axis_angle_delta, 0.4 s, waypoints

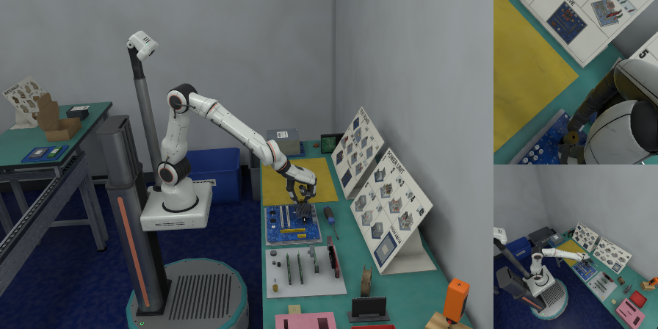R 610 -150 51, 0 -1 -100, 96 29 0, 8, tips 22 44 177, 23 85 178, 9 63 99, -14 58 88, -31 58 80. Base. Camera 513 -1717 1048, -7 89 -46, 100 3 -9

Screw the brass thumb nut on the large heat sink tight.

position: 0.0 0.0 0.0; rotation: 0.69 0.72 -0.10 0.3; gripper: 0.0; thumb: -1.5 0.9 -0.1; index: 1.4 -0.8 -0.1; middle: 0.0 0.0 -0.1; ring: 0.0 0.0 0.0; little: 0.0 0.0 0.0
base: 0.0 0.0 0.0
